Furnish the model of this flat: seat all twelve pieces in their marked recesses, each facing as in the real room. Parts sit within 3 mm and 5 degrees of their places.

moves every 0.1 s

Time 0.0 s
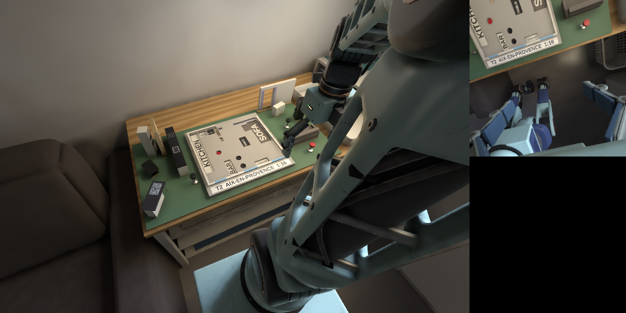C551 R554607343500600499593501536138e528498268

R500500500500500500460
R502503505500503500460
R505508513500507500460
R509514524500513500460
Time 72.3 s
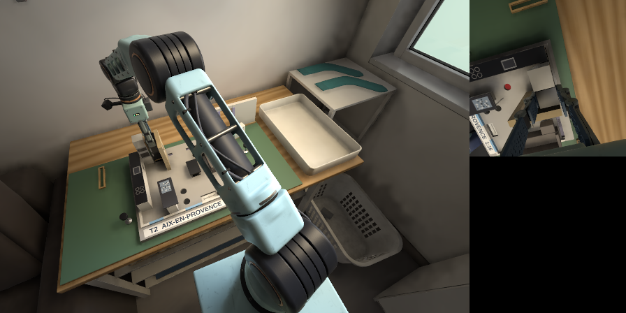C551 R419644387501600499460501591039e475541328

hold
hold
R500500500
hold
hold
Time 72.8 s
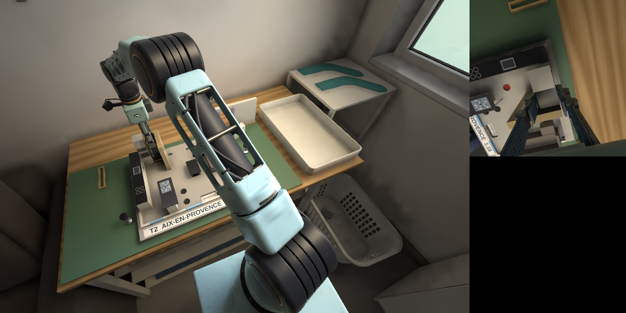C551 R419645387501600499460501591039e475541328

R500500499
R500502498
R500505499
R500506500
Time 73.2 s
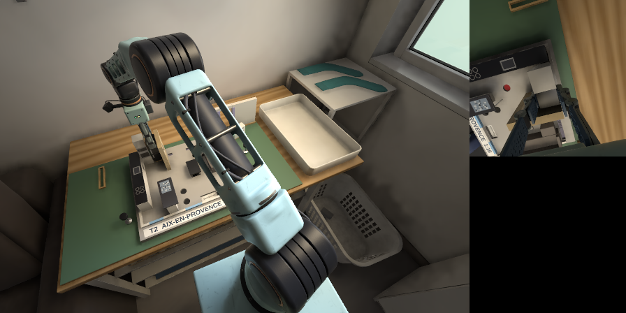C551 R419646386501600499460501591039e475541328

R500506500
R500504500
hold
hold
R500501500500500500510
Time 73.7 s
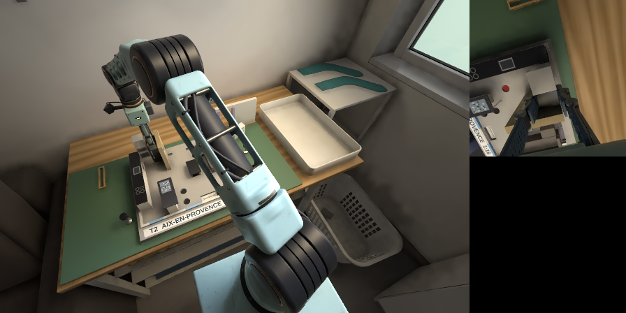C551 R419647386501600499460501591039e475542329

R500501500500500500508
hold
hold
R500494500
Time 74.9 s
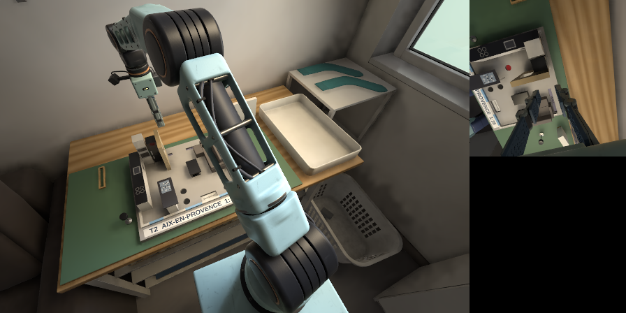C551 R434625396503600500459501591035e484532328

R546502529501500496500
R546505530501500496500
R545506529501500497500e511505510
R546506529502500497500
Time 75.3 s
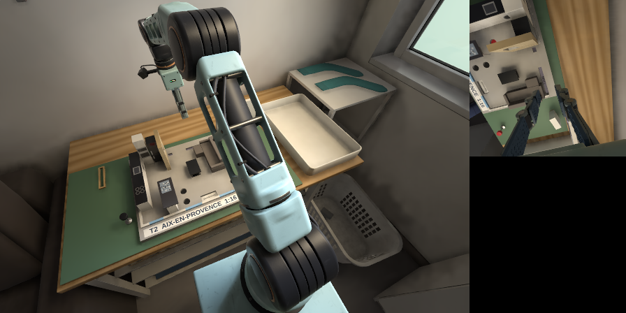C551 R454626408508600502459502591035e490534332

R545506529502500497500
R545505529502500497500
R546505529502500497500
R546506529502500497500
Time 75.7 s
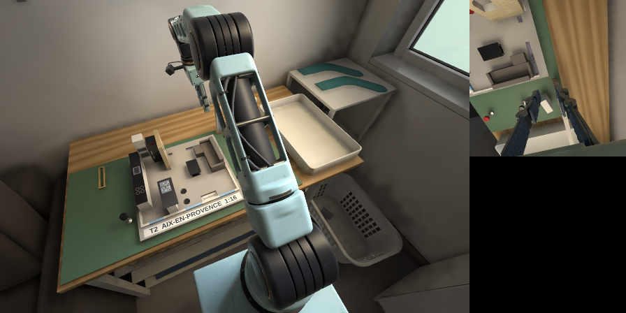C551 R472628419511599504459501591035e497537338

R545505529501500497500
R545505529501500497500
R544505528502500497500
R541505526502500497500
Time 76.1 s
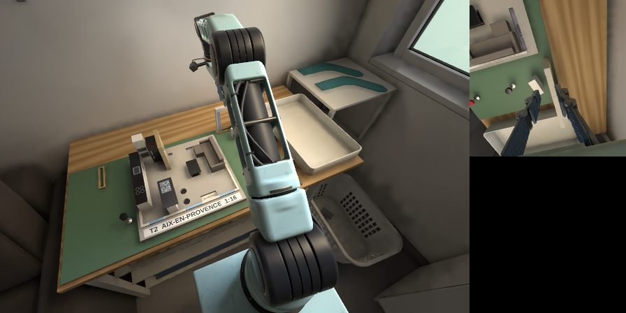C551 R493631433516599506459501591035e504545345

R535504522502500497500
R525503516
R517502512501500499500
R510501507
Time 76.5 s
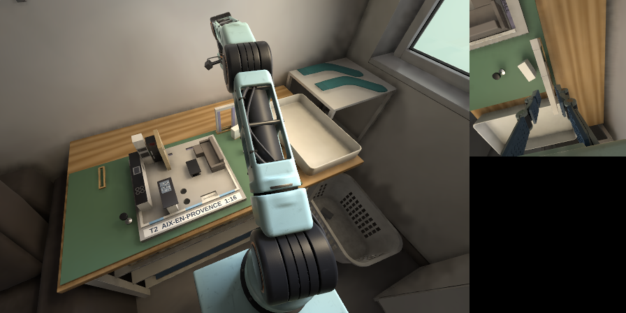C551 R505632440518598507459501591035e508553350

R505501503
hold
hold
hold
hold
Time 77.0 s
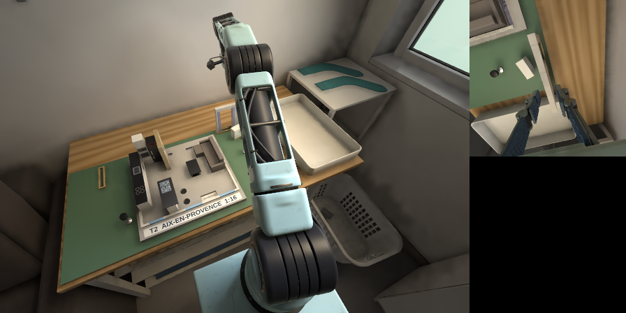C551 R507632441518598507459501591035e509553350

R499507500500500499500
R499515501
R500522501
R501522500
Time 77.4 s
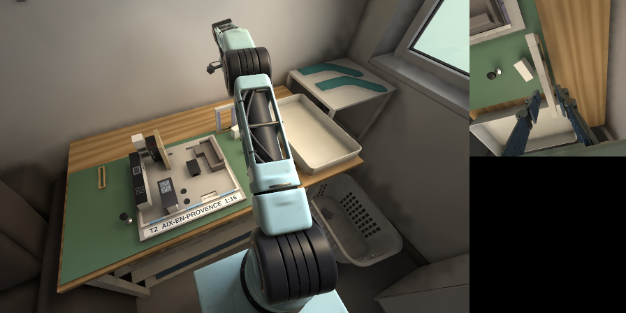C551 R506637442519598507459501591035e508556351

R500519500
R499515500
R500510500
R500504500
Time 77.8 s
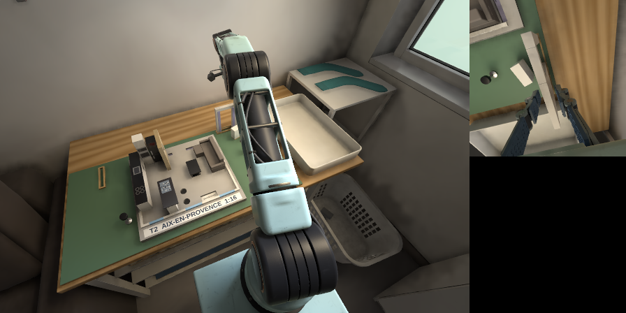C551 R506645441519598507459501591035e508558351

hold
R500500500501500500465
hold
hold
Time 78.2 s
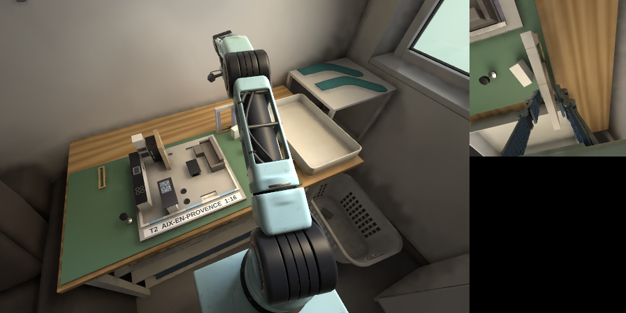C551 R506645442519598508459500591028e508557351

hold
hold
hold
hold
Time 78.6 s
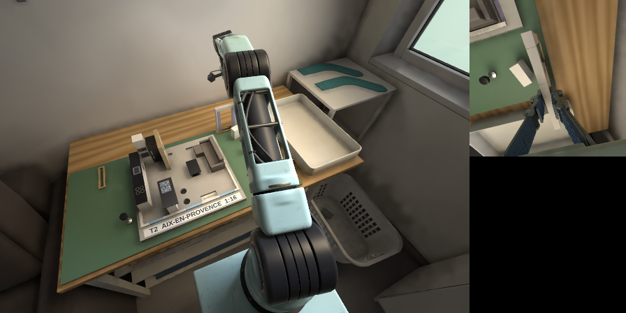C551 R506645442519598508459500591014e508557351

hold
R500490500
R498478499
R493465495
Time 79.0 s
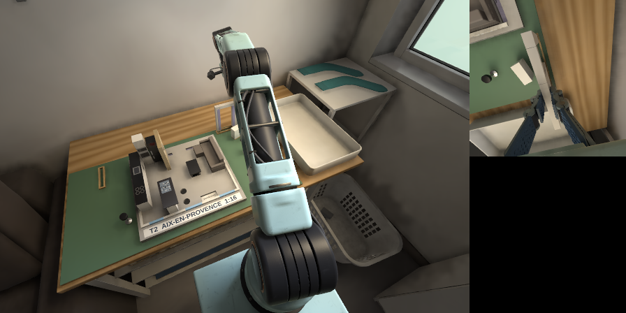C551 R506641441519598508459501591014e508555350

R485460489
R474464480
R464473472
R459484468
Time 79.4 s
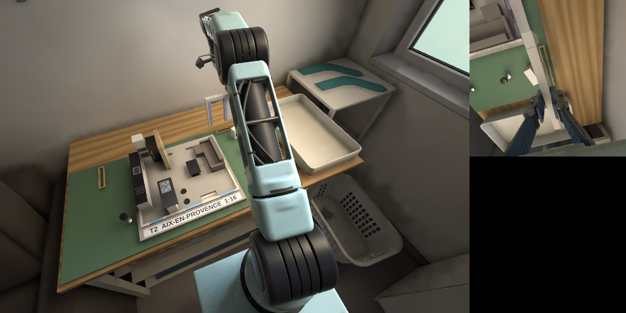C551 R496626434519598509459500591014e503542343

R457492468
R456497467
R456500466
R456501466
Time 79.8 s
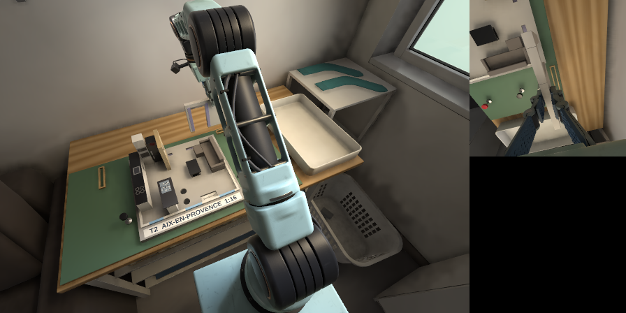C551 R480624421520598508459500591014e496533334

R457502467
R458507469
R463514472
R473520480
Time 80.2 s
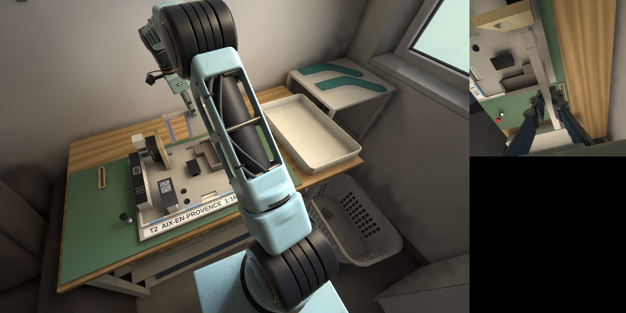C551 R459628406520598508460500591014e488531328

R484524488
R493522495
R498516498
R500507500
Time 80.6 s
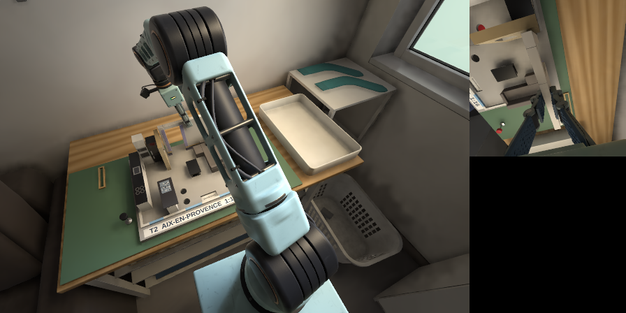C551 R455637403520598508460501591014e485533328

hold
hold
hold
R500501499
